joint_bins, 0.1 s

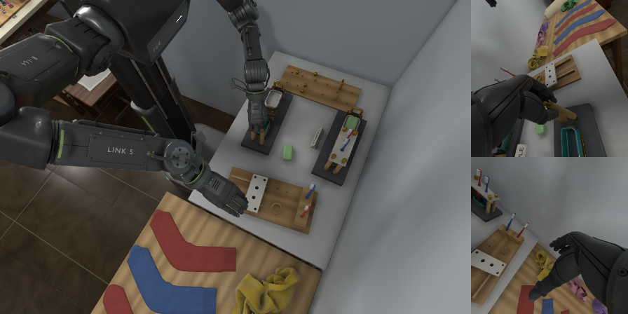R joints -30 128 2 125 46 -28 89, 470 -321 336, 0 0 -100, 100 0 0, 81, tips 13 -10 103, 18 89 104, 3 90 105, -11 90 102, -24 88 86. L joints 21 25 -56 108 33 -61 -3, 390 -15 138, 0 0 -100, -48 88 0, 9, tips 12 -28 104, 20 -50 105, 5 -49 105, -8 -36 47, -18 -35 43. Torso joints 923. Base. Camera 613 -443 978, -25 32 -92, 88 46 -8

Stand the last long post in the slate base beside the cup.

128 128 128 128 128 128 128 255 128 128 128 128 128 128 128 128 128 128 128 128 128 128 128 127 130 128 129 127 130 127 0 128 128 128 128 128 128 128 128 128 128 128 128 128 128 128 128 128 128 128
